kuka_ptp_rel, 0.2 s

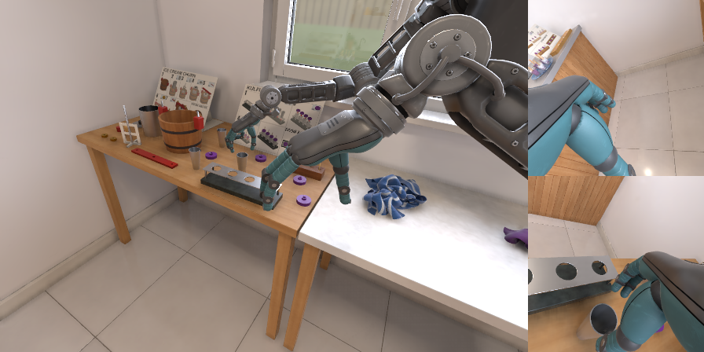R joints 22 24 -21 69 34 -47 -9, 621 -283 121, 0 0 -100, 96 27 0, 64, tips 15 7 125, 24 86 125, 6 86 125, -10 40 66. L joints 2 38 -5 126 27 -84 25, 480 297 337, 0 0 -100, -100 0 0, 96, tips 15 12 123, 21 -106 124, 4 -106 125, -13 -107 122. Torso joints 546. Base. Camera 557 601 562, -3 -84 -54, -100 -1 6

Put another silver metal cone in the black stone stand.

R: PTP_REL {A1 0.11, A2 -0.82, A3 -0.25, A4 -2.92, A5 0.68, A6 2.77, A7 -1.54}
R: GRIP(55.5)
R: SET_thumb({thumb_x 0.4, thumb_y 8.1, thumb_z 0.1})
R: SET_index({index_x -0.4, index_y -5.8, index_z 0.1})
R: SET_middle({middle_x 0.0, middle_y -5.2, middle_z 0.0})
L: PTP_REL {A1 -0.07, A2 0.04, A3 0.06, A4 0.04, A5 0.03, A6 0.00, A7 -0.02}
